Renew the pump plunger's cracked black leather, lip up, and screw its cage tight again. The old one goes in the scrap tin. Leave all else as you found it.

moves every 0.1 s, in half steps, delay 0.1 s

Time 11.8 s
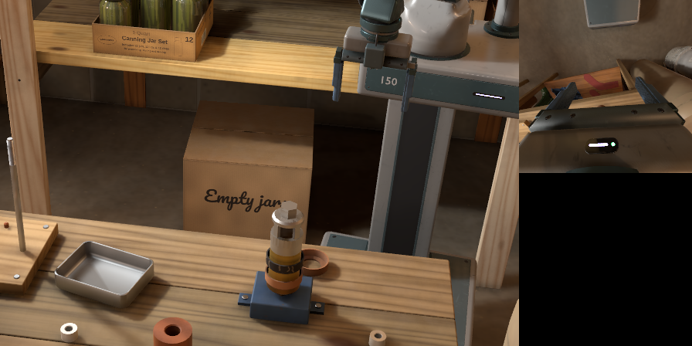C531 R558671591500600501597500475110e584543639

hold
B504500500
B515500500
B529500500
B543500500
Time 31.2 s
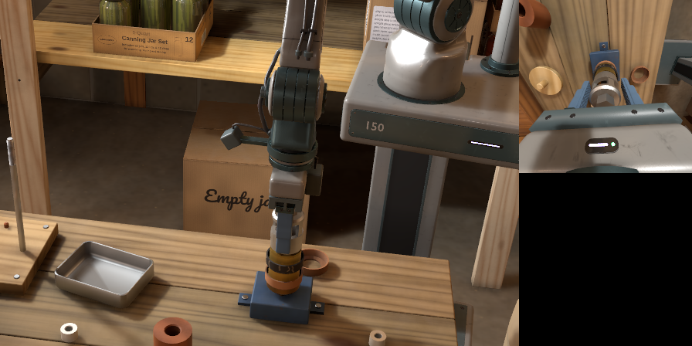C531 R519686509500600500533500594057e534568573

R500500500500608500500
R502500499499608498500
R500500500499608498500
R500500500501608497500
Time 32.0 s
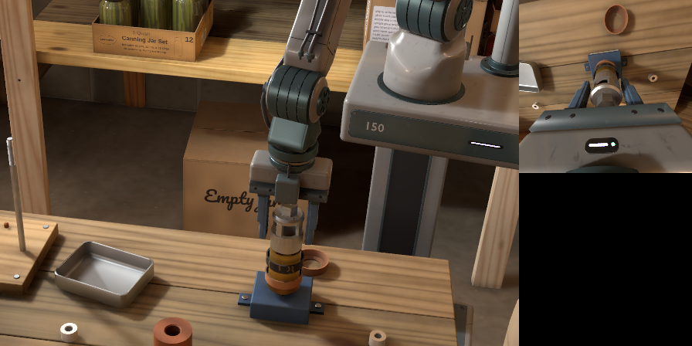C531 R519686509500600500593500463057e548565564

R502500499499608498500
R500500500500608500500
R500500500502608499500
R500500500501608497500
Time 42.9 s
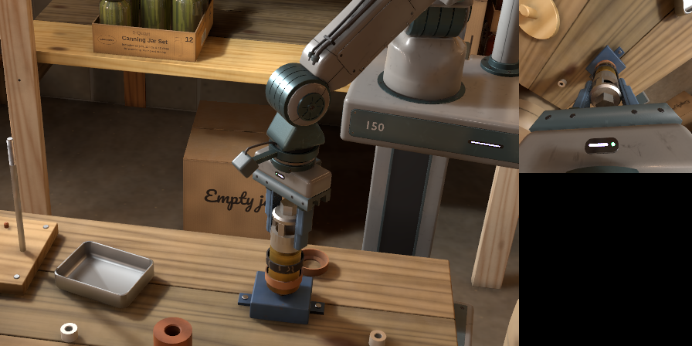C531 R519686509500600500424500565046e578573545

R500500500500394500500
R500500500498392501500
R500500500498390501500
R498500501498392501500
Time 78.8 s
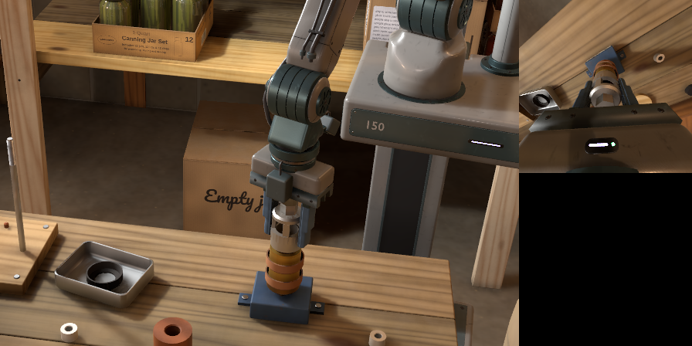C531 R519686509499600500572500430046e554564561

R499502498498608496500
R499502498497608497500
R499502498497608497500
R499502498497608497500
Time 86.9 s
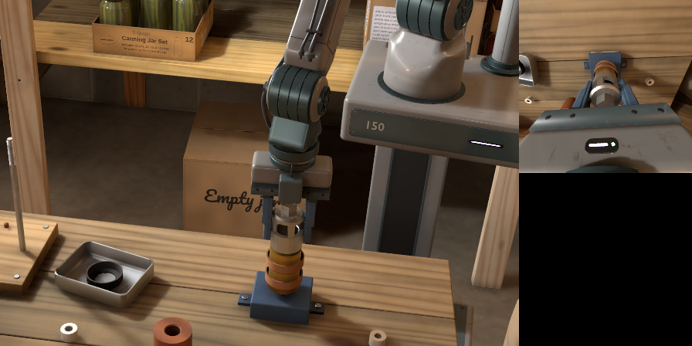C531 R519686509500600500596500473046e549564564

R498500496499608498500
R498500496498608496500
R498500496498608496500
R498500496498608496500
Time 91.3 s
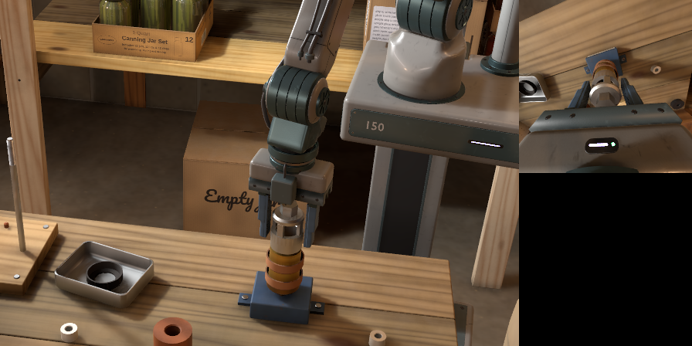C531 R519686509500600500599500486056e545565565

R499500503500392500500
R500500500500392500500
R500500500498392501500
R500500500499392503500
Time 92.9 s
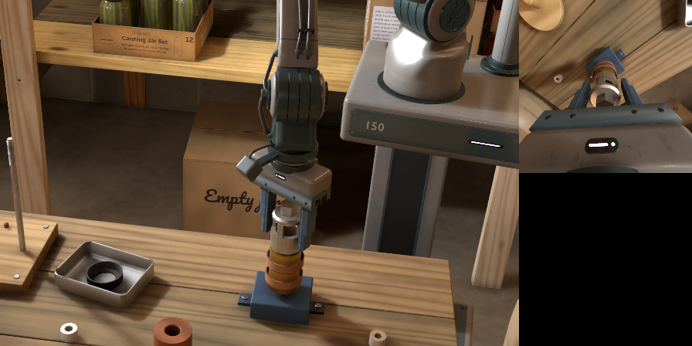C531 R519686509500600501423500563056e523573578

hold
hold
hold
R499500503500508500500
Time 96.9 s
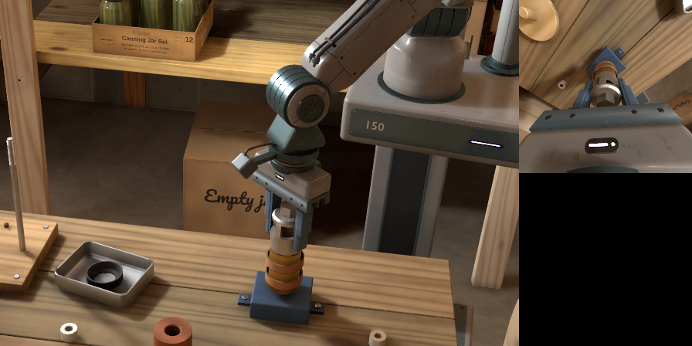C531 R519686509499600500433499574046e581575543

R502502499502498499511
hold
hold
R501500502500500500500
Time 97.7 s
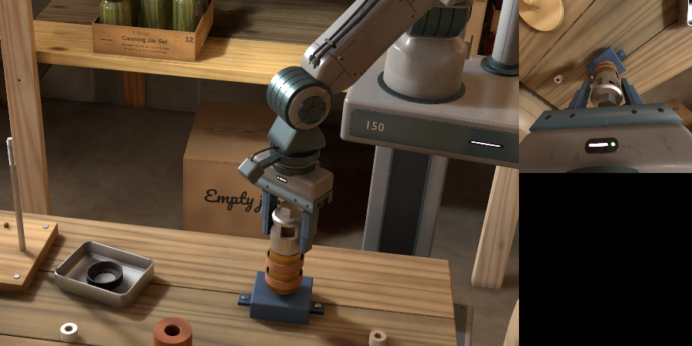C531 R519687509499600501413499549057e578573545

R498498501500392500500
R498500501499392503500
R500500500499392503500
R500498500500392500500
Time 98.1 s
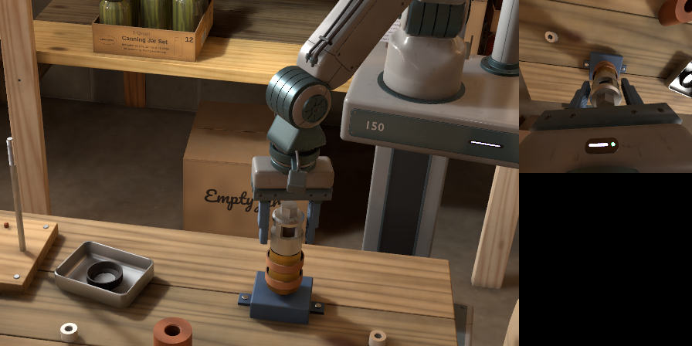C531 R519687509499600500404499472057e571569549

R500498500500392500500
R498500501500392500500
R500500500500392500500
R500500500501392502500
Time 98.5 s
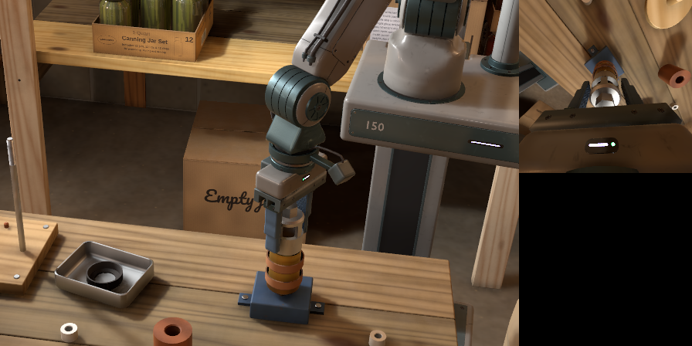C531 R519687509500600499454499411057e564566554

R500500500501392502500
R501500502500392500500
R500498500500392500500
R500498500500392500500e459496525
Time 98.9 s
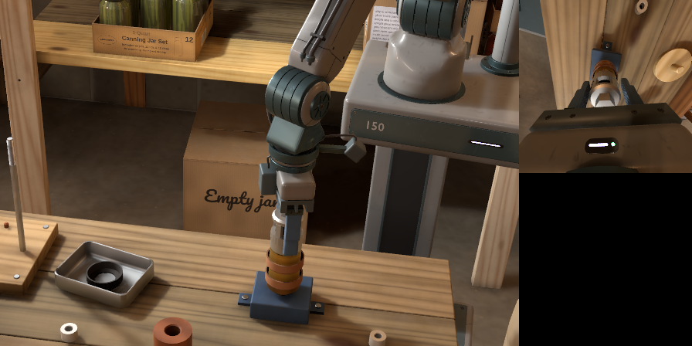C531 R519687509500600500532500405057e557565558

R500500500500392500500
R498500501500392500500
R500500500498392501500
R502500499498392501500
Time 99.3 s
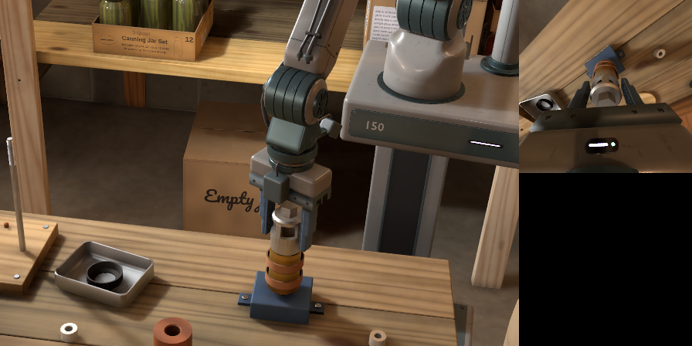C531 R519687509501600499590499457057e548565563

R501500502501392502500
R498500501501392502500
R498500501501392502500
R498500501500392500500
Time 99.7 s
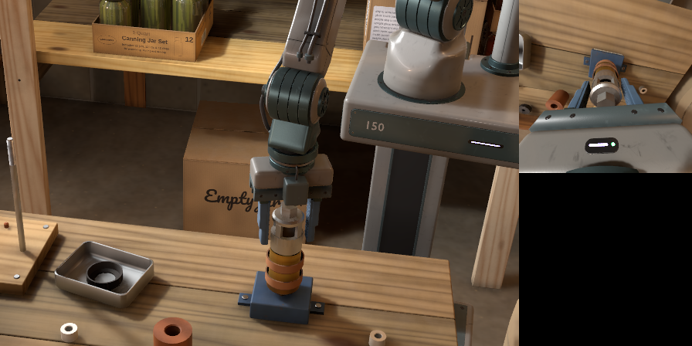C531 R519687509500600500594500535057e542566567

R501500502500392500500
R500500500500392500500
R500500500501392502500
R500500500501392502500
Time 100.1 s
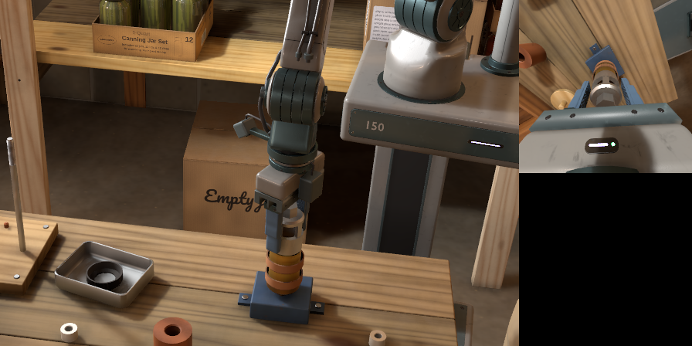C531 R519687509500600501540499592057e535568571

R501500502500392500500
R501500502500392500500
R498500501498392501500
R500500500500392500500
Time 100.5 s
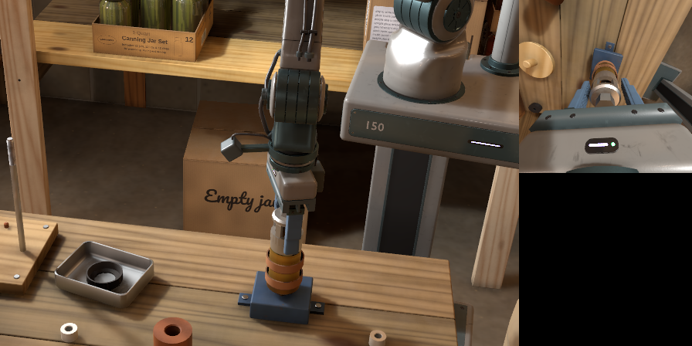C531 R519687509500600501462499592057e528571575

R500500500500400500500
R499500498500436500500
R500500500500476500500
hold
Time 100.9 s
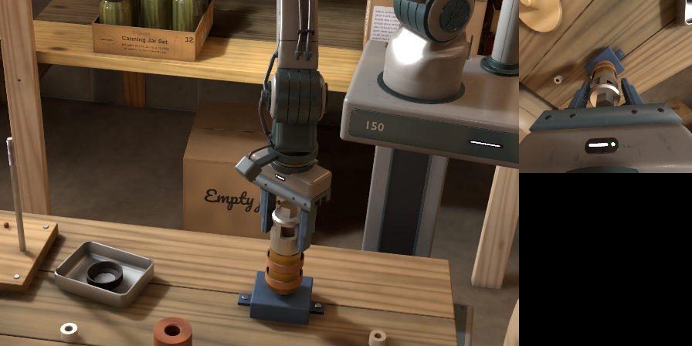C531 R519687509500600501423499564057e524573578

hold
R500500500500500500479
hold
hold
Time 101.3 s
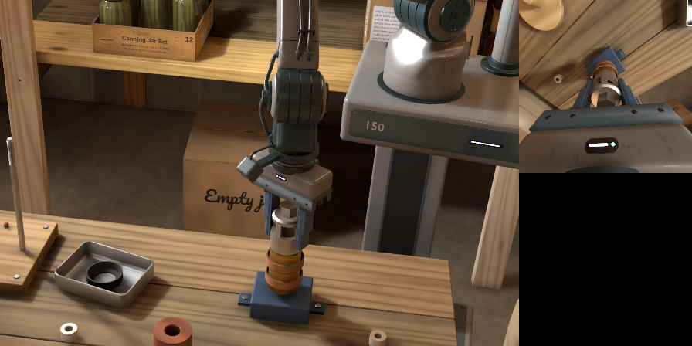C531 R519687509500600501423499563046e524573578

hold
R498500501500508500500
R498500501500546500500
R498500501500586500500
R500500500500606500500
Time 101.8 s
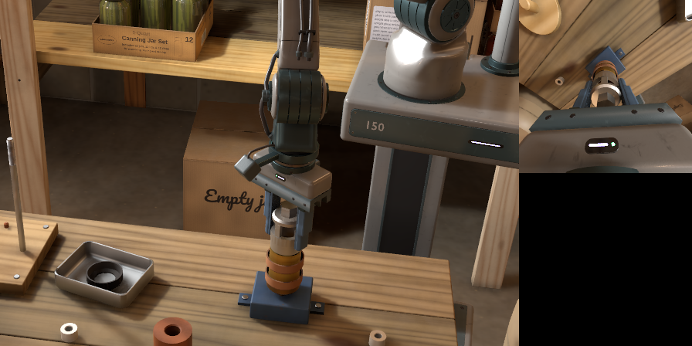C531 R519687509500600501438499579046e527572576

R500500500500610500500
R500500500500610500500
R500500500500610500500e528488485
R500500500499610498500
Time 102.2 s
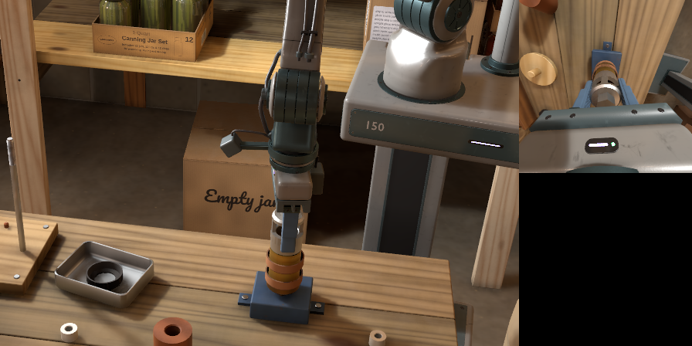C531 R519687509500600501515499599046e533568572

R500500500499610498500
R499500498499610498500
R499500498500610500500
R499500498500610500500
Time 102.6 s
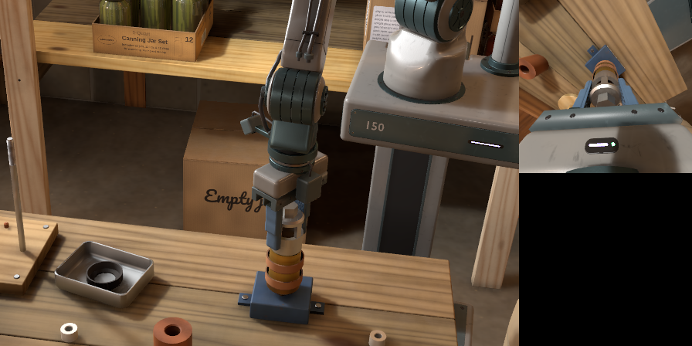C531 R519687509501600500582499557046e540566568

R499500498499610498500
R499500498501610497500
R499500498501610497500
R499500498501610497500
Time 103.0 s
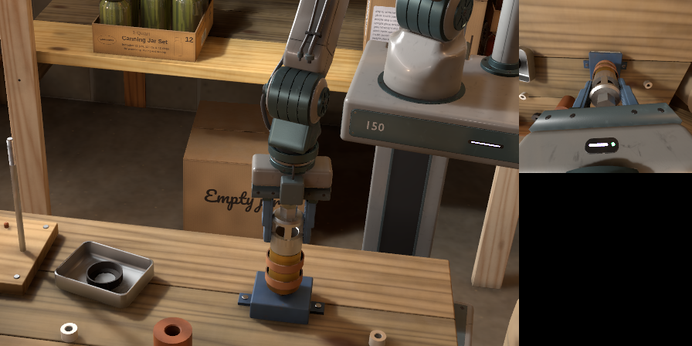C531 R519687509500600500598500480046e548565564

R499500498499610498500
R499500498499608498500
R499500498499608498500
R499500498499610498500
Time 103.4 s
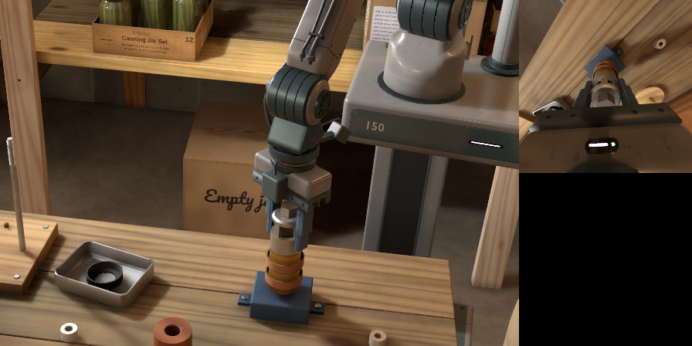C531 R519687509500600500553500415046e555565559

R499500498499610498500
R499500498499610498500
R499502498499610498500
R499502498499610498500
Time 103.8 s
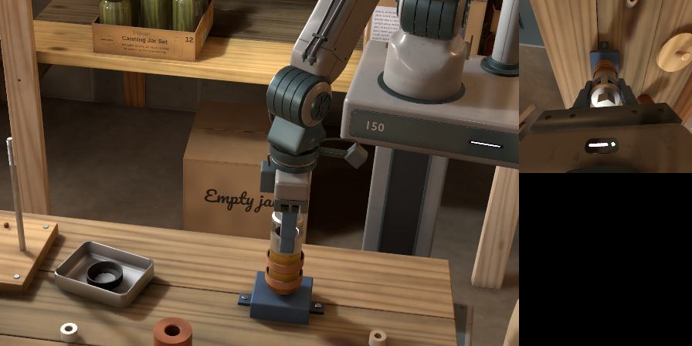C531 R519687509499600500475500403046e563566555

R499502498499610498500
R499502498499610498500
R499502498499610498500
R500502500500610500500
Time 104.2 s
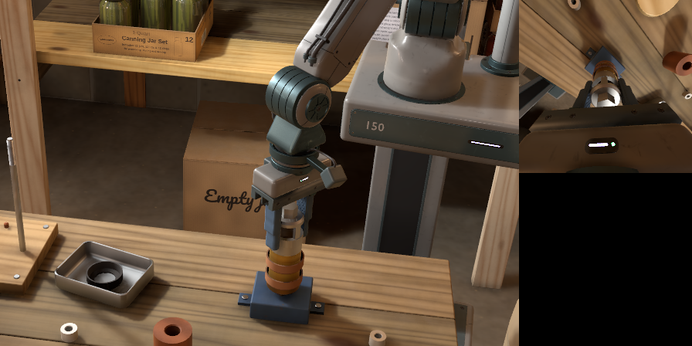C531 R519687509499600500412500452046e570569550

R500502500500610500500
R500502500500610500500
R500502500501604497500
R500502500501588497500
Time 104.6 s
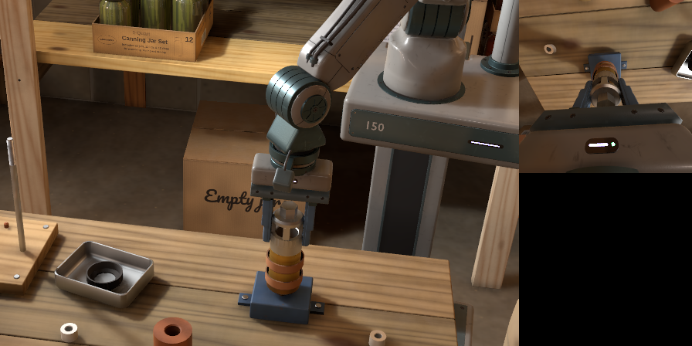C531 R519687509499600500405499530046e577573545

R502502499500568500500
R502502499500552500500
R503502501500540500500
R503502501502524499500
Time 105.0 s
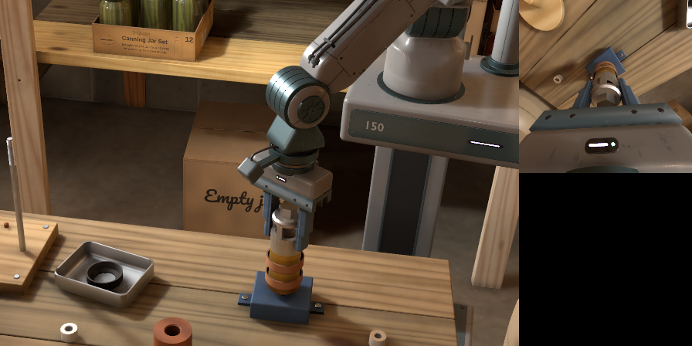C531 R519687509499600500427499569047e581575543

hold
R502502499500504500500
hold
R502502499500502500533
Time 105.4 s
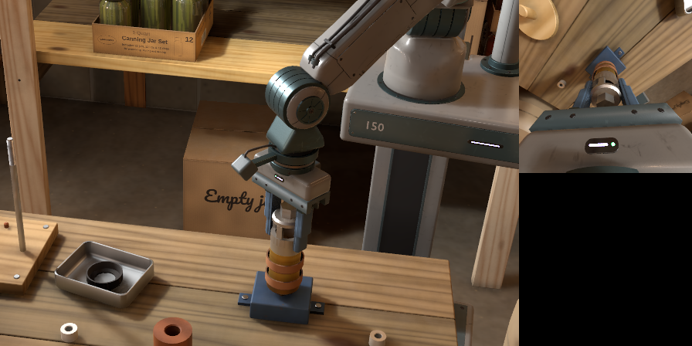C531 R519687509500600501432499573047e581575543

hold
hold
hold
R501496502
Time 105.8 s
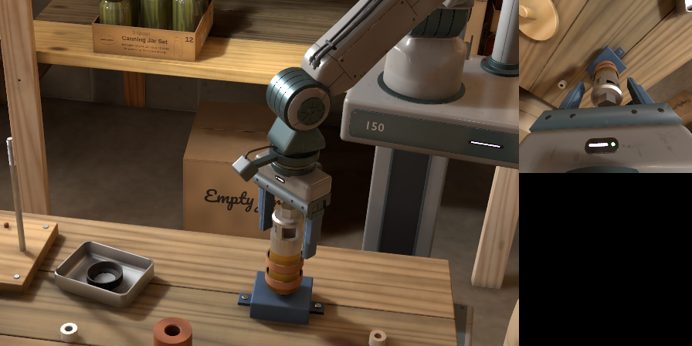C531 R519687509500600501433499574080e581576543

R501478502
R500458500
R498442501
R502432504500498500500
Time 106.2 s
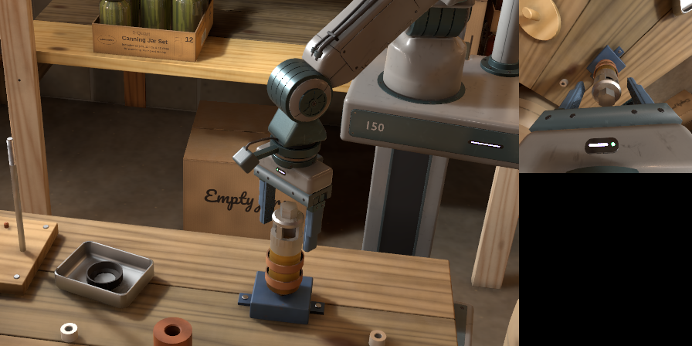C531 R519681509500600501433499574080e583572546

R508424512500488500500
R513420525500478500500
R517420534500472500500
R520426539500470500500
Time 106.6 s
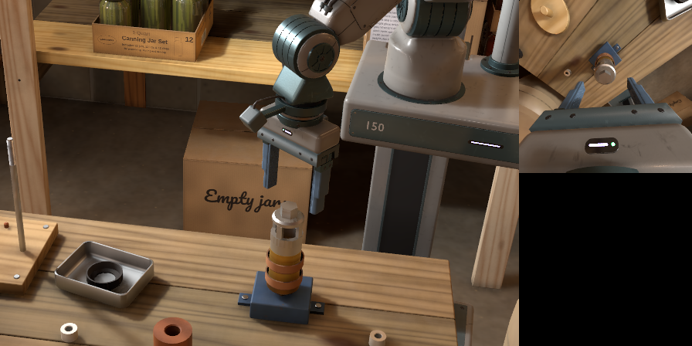C531 R521665512499600500425499566080e586561556

R519442533502476499500
R513460525502486499500
R508480512
R502494505500498500500
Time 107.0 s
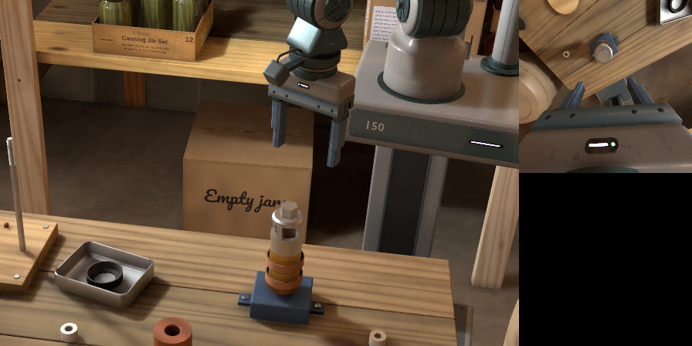C531 R524653518500600500416500554080e588554565

hold
hold
hold
hold
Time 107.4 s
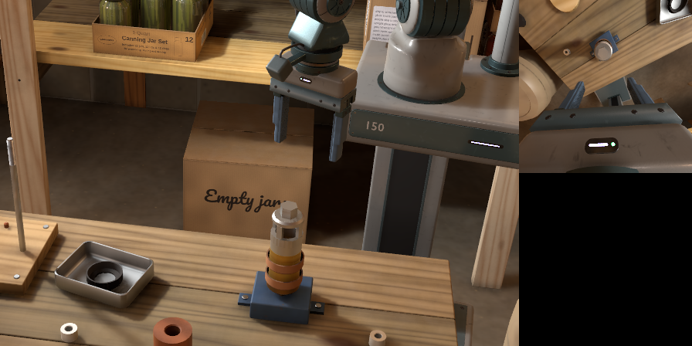C531 R525653519499600500416499554080e588554565

hold
hold
hold
hold
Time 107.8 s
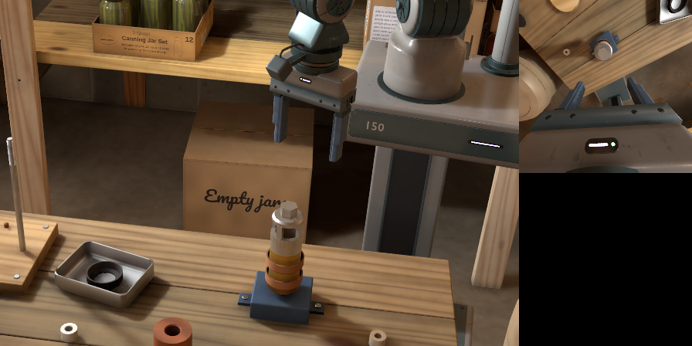C531 R525653519499600500416499554080e588554565

hold
hold
hold
hold
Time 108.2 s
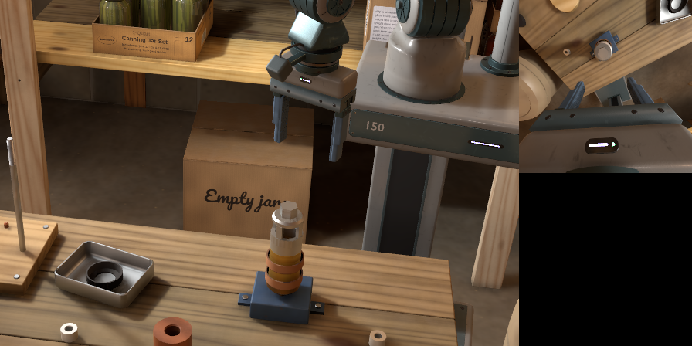C531 R525653519499600500416499554080e588554565

done
